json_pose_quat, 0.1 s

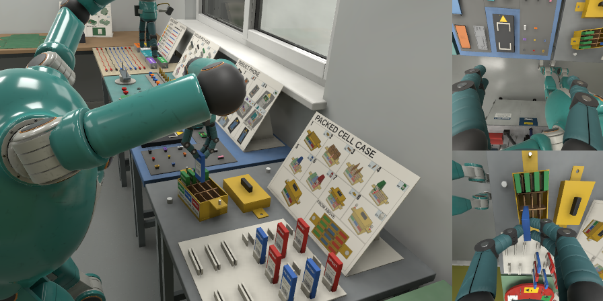R 425 -17 192, 3 0 -100, 99 13 3, 6, tips 0 -13 145, 12 9 147, -12 10 146. L 371 356 404, 0 -1 -100, 0 -100 1, 126, tips 0 75 145, 12 -74 147, -12 -74 147. Base. Camera 114 -907 696, 35 81 -46, 92 -38 5
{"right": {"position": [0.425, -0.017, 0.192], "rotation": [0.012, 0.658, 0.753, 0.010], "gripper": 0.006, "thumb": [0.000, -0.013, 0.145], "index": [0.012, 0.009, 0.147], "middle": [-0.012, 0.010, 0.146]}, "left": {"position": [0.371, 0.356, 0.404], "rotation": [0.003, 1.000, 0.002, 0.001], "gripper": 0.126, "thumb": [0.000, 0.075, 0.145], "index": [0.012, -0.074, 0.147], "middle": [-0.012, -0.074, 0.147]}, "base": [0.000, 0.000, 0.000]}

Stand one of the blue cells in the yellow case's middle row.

{"right": {"position": [0.409, -0.002, 0.188], "rotation": [0.012, 0.648, 0.762, 0.010], "gripper": 0.000, "thumb": [0.000, 0.010, 0.133], "index": [0.012, -0.012, 0.136], "middle": [-0.012, -0.009, 0.137]}, "left": {"position": [0.370, 0.356, 0.405]}}
